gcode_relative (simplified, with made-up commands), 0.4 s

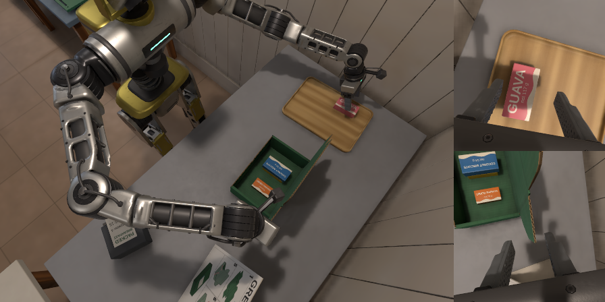R 604 -181 243, 22 31 -93, 97 -1 23, 42. L 618 447 83, 40 1 -92, 5 -100 0, 71. Base. Camera 578 -301 926, -24 30 -92, 79 62 0

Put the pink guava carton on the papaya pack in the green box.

T2 G91 G1 X-1.5 Y-0.4 Z-41.1 A0.4 B-0.3 C-0.5 S70.7
